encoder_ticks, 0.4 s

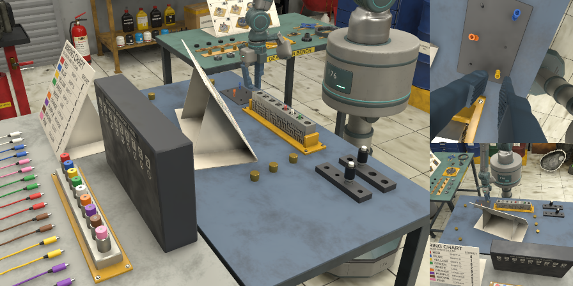R joints 16 40 122 1 17 -107, 457 -118 58, -1 1 -100, -100 0 1, 22. Torso joints 305. Base. Camera 1344 1219 726, -40 -77 -50, -88 48 -2
2226,2508,3441,2058,2247,835,22,305,0,0,2048

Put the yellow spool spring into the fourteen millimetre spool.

2225,2533,3434,2054,2229,839,22,305,0,0,2048
